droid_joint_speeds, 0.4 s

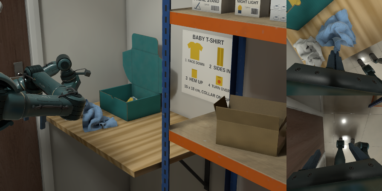R joints 72 -10 -81 86 -108 93 -103, 334 169 113, -3 13 -99, 27 -95 -13, 90. L joints 49 27 -29 83 37 -101 -24, 589 266 109, 28 1 -96, -69 -70 -21, 2. Torso joints 387. Base. Camera -292 -1390 754, 57 76 -31, 80 -61 -1

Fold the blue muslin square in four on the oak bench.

[0.00, 0.00, 0.00, 0.00, 0.00, 0.00, 0.00, 0.18, 0.20, 0.01, -0.08, 0.25, -0.04, -0.08, -0.15, 0.98, 0.000, 0.000, 0.000, 0.000]
